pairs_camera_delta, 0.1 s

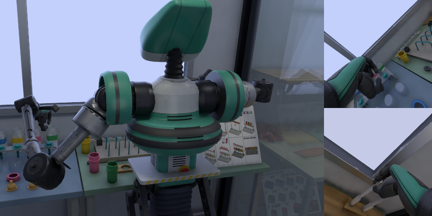R 163 -65 1810, -14 82 56, -28 -58 77, 4, tips 15 36 124, 23 53 125, 6 56 126, -10 40 59, -21 39 53. L -502 83 1368, -6 81 58, -2 58 -81, 6, tips 18 -32 106, 18 -63 108, 7 -43 74, -10 -40 66, -21 -39 60. Base. Camera 724, 6 -95 -31

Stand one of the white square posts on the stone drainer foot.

R: position x=+0 y=-4 z=-1 grip=-4 thumb thumb_x=+0 thumb_y=+8 thumb_z=-2 index index_x=-1 index_y=-3 index_z=-1 middle middle_x=-1 middle_y=-6 middle_z=-3 ring ring_x=+0 ring_y=+1 ring_z=-2 little little_x=+0 little_y=+1 little_z=-2 | L: position x=+0 y=+0 z=+0 thumb thumb_x=+0 thumb_y=+0 thumb_z=+0 index index_x=+0 index_y=+1 index_z=+0 middle middle_x=+0 middle_y=+0 middle_z=+0 ring ring_x=+0 ring_y=+0 ring_z=+0 little little_x=+0 little_y=+0 little_z=+0 | base forward=+0 left=+0 turn_left=+0.0
